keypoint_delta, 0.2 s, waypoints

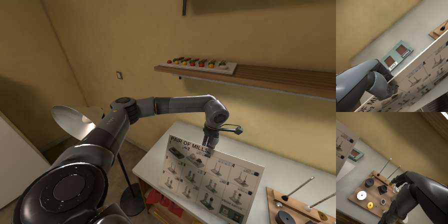R 504 434 -6, 0 100 0, 57 0 82, 96, tips 17 -13 122, 29 106 124, 6 107 125, -18 107 121. L 192 452 338, -25 86 -44, -43 -50 -75, 0, tips 17 -37 123, 24 -52 125, 6 -52 123, -13 -50 122. Base. Head 35 33. Camera 697, 0 55 84, 100 0 0

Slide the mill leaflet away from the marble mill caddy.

R500500500 L488499507496498497500503504t502481493i499512495m500501499r500504498 B500500500
